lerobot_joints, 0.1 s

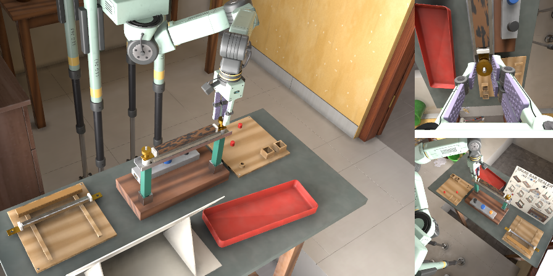R joints -60 115 74 100 62 100 46, 683 30 266, 0 0 -100, -100 4 0, 25. Torso joints 619. Base. Camera 1525 -690 1166, -58 46 -67, 55 83 10
{"j1.pos": -59.9, "j2.pos": 115.1, "j3.pos": 73.7, "j4.pos": 99.7, "j5.pos": 62.0, "j6.pos": 100.2, "j7.pos": 46.4, "grip.pos": 21, "t1.pos": 618.7, "forward.pos": 0.0, "left.pos": 0.0, "turn_left.pos": 0.0}

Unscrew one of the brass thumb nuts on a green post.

{"j1.pos": -60.1, "j2.pos": 115.8, "j3.pos": 74.0, "j4.pos": 99.7, "j5.pos": 61.5, "j6.pos": 99.7, "j7.pos": 16.7, "grip.pos": 17, "t1.pos": 617.4, "forward.pos": -0.1, "left.pos": 0.0, "turn_left.pos": 0.0}
